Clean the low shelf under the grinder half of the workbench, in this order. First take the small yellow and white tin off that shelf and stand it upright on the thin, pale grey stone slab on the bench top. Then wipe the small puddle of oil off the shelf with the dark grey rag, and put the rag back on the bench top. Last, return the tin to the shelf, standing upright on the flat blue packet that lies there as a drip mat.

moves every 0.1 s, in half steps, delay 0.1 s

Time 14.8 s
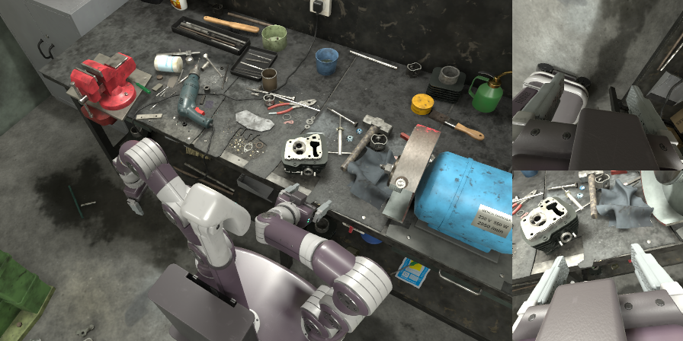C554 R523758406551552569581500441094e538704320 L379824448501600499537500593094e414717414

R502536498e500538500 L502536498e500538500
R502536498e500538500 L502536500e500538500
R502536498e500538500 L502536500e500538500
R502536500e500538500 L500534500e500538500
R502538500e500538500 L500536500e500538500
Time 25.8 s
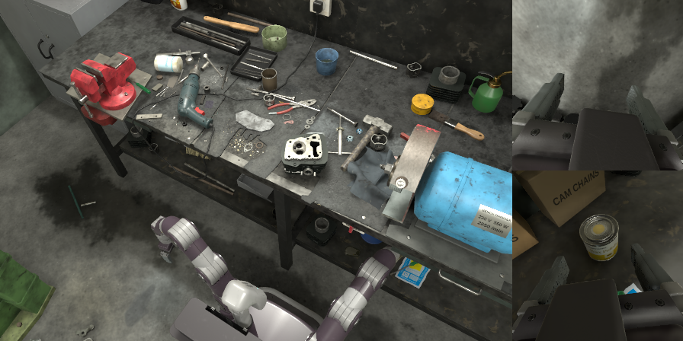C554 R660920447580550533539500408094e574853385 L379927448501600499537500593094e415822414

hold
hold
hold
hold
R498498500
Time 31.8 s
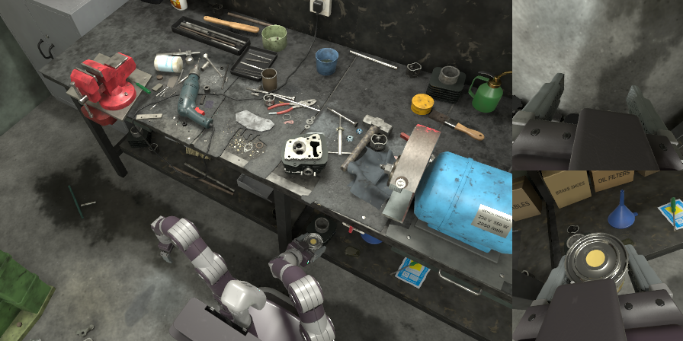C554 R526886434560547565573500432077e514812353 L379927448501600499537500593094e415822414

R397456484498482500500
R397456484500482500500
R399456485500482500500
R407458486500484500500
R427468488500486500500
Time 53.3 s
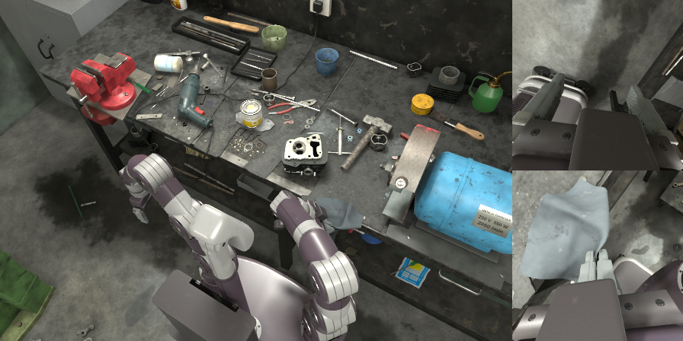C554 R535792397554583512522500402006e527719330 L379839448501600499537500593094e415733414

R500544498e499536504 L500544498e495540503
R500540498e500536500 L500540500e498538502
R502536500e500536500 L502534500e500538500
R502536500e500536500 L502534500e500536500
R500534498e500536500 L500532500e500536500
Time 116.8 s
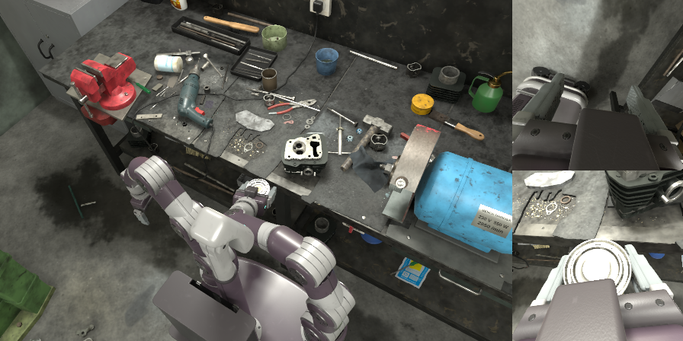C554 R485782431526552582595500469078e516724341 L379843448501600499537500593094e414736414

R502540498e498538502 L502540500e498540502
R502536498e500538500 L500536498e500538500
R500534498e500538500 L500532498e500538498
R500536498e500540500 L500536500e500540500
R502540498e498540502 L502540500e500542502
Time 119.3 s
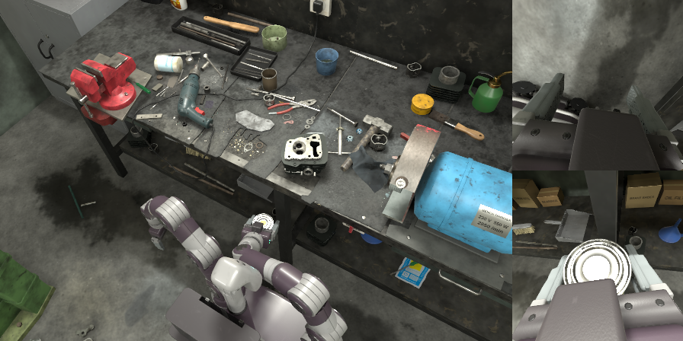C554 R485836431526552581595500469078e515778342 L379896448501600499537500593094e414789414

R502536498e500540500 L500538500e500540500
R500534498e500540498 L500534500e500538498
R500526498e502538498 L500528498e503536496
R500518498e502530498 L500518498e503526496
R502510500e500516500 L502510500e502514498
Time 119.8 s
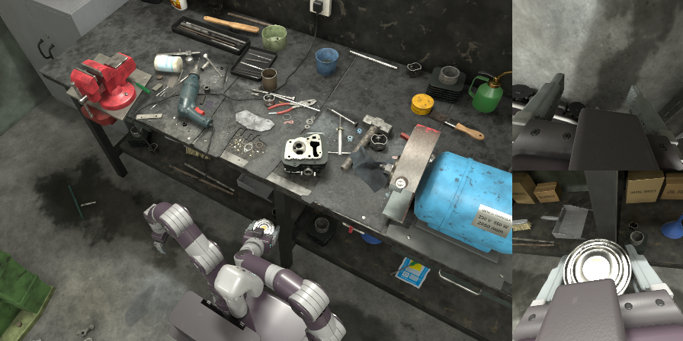C554 R485845431526552581595500469078e516788341 L379904448501600499537500593094e415798413

hold
hold
R500498498
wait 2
R518506501
R538516503502502500500
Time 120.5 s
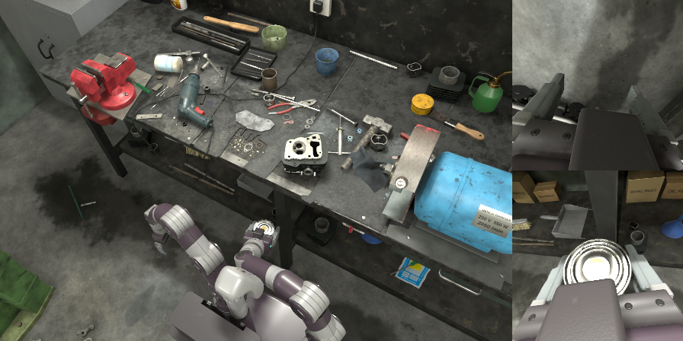C554 R485845431526552582595500470078e517788341 L379905448501600499537500593094e415799414

R562528506502504502500
R580538505500506500500
R593544505500506500500e517494495 Le500502502
R599546505500506500500e515496497
R601548505498506500500e512498502
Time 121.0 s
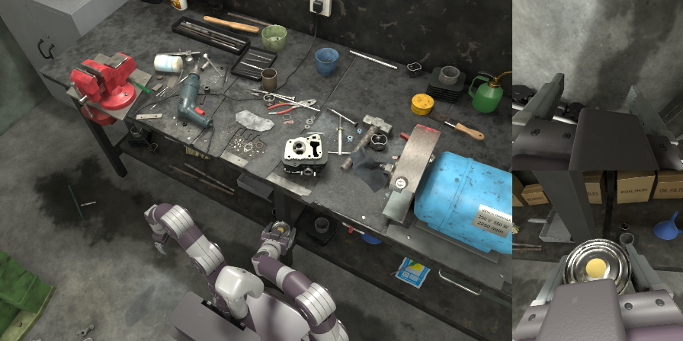C554 R505855433529551581594501466078e521787339 L379905448501600499537500593094e415799414

R601546505500506500500e511500508
R601548503e508502514
R600548499500504500500e509508516
R600548497498506500500e510510522
R600548497e512512531
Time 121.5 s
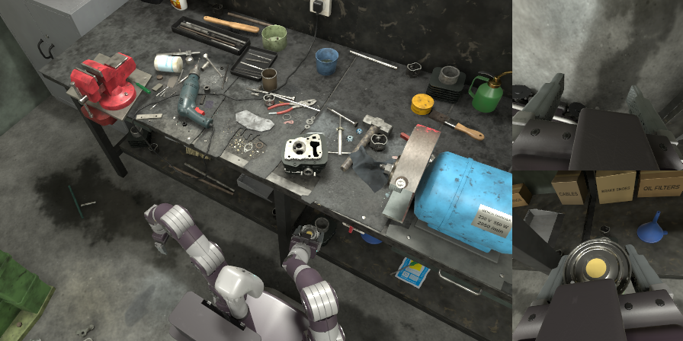C554 R531868435531551580593501463078e524789343 L379905448501600499537500593094e415799413

R601548495500504500500e519514540
R599550492
R600548490500504500500
R600546488
R600546487
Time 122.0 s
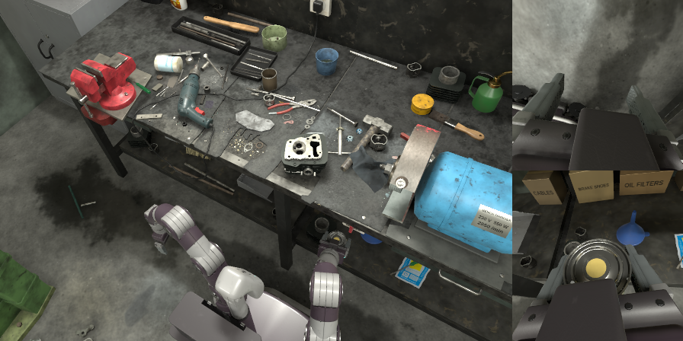C554 R558881434533552579592500461078e532794354 L379905448501600499537500593094e415800413

R600546487
R601546485
R599544482
R600542478502500500500
R600542478
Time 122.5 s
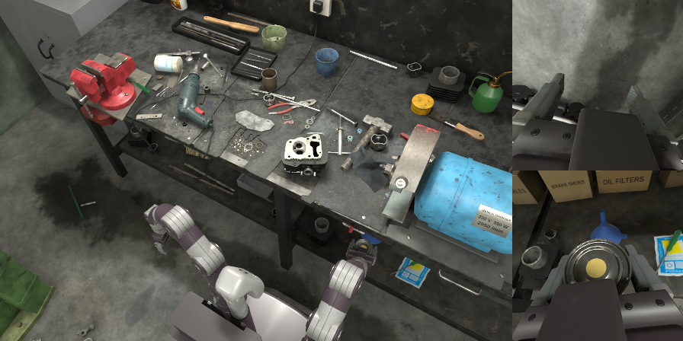C554 R584894430533552579592500461078e551803362 L379905448501600499537500593094e415800413

R600542476500498500500
R600542476
R600542476500498498500
R598542478502498498500
R596546478502498500500
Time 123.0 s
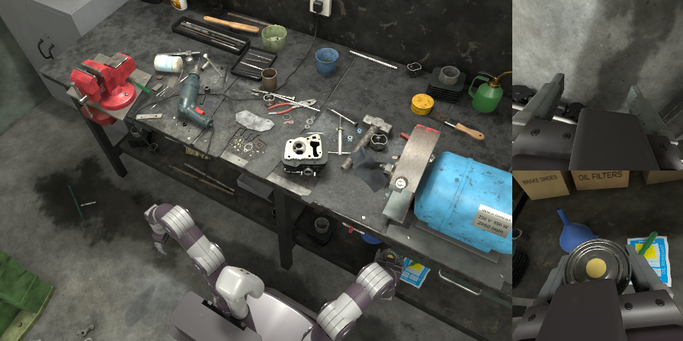C554 R611907424531552580593500464078e572815362 L379905448501600499537500593094e415800413

R596550480500498500500
R591558483500498498500
R584562487500498498500
R566564494500498498500
R547560501
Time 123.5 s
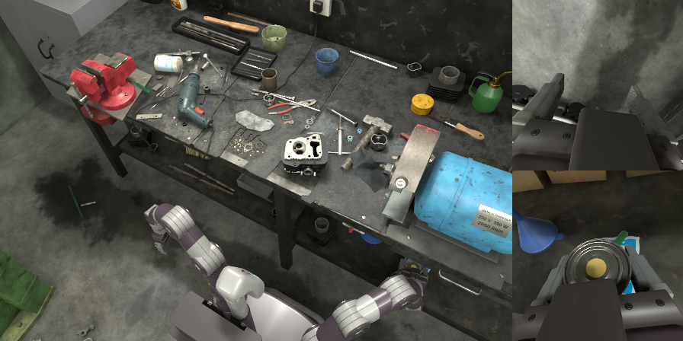C554 R635924420528552581595501467078e589834359 L379905448501600499537500593094e415800413

R528548505
R513532507500500500500
R505514505
hold
hold
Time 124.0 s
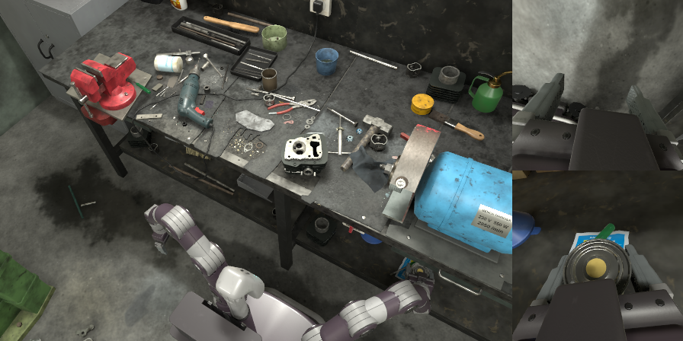C554 R639932421528552581595500467078e593842360 L379905448501600499537500593094e415800413

R500504500502500500516
hold
hold
R500498502500500500500
hold
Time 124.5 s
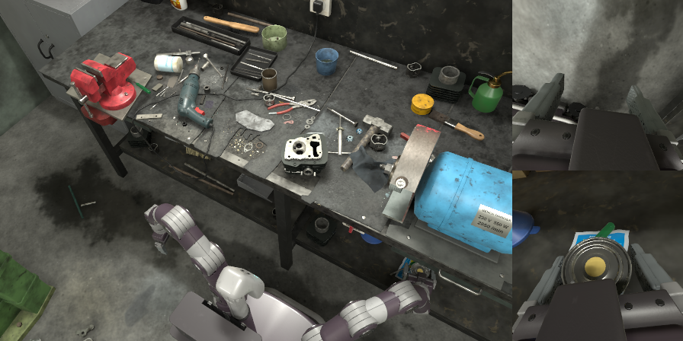C554 R639932421528552581595500467094e593843361 L379905448500600499537500593094e415800413

hold
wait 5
R496486491
R490474478
R480460457
R472450442
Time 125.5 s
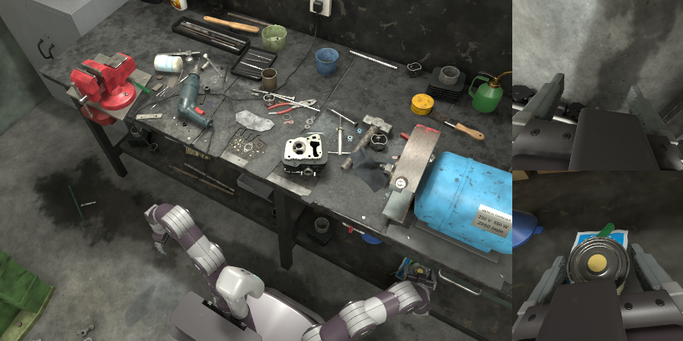C554 R637928416528551581594500467094e591837357 L379905448500600499537500593094e415800413

R466446430
R459448425
R457452427
R460460431
R469470447
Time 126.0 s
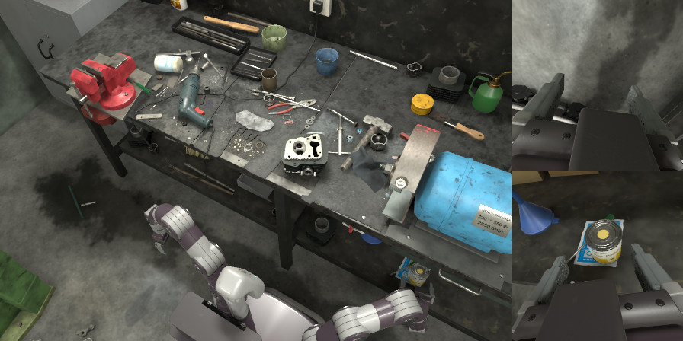C554 R627915397529551581594500467094e585822344 L379905448500600499537500593094e415800413

R477482463
R487492481
hold
R500498498
hold
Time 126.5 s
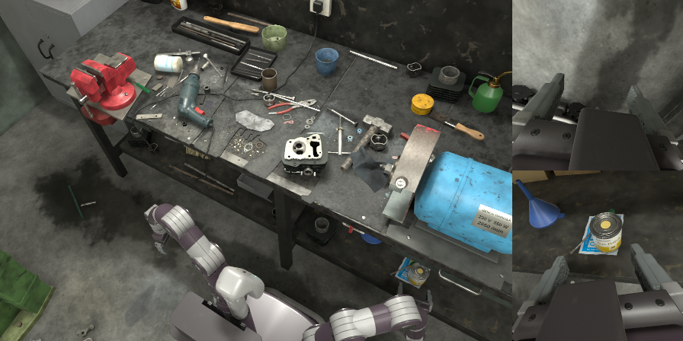C554 R624912392528552581595500467094e583819341 L379905448501600499537500593094e415800413

hold
hold
hold
hold
hold
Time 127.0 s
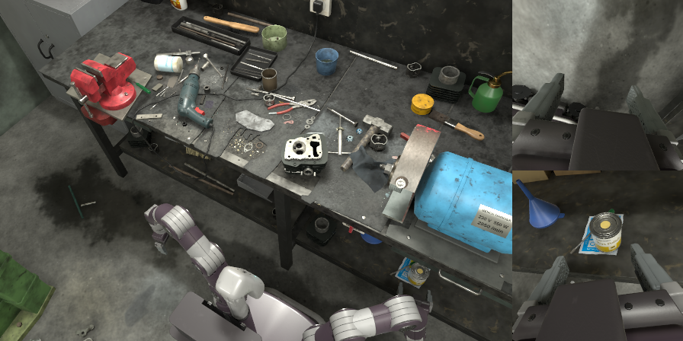C554 R624912392528552581595500467094e583819341 L379905448501600499537500593094e415800413

hold
hold
hold
hold
hold
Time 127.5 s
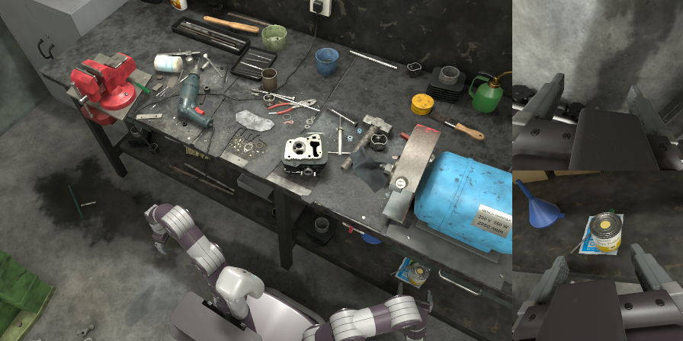C554 R624912392528552581595500467094e583819341 L379905448501600499537500593094e415800413

done
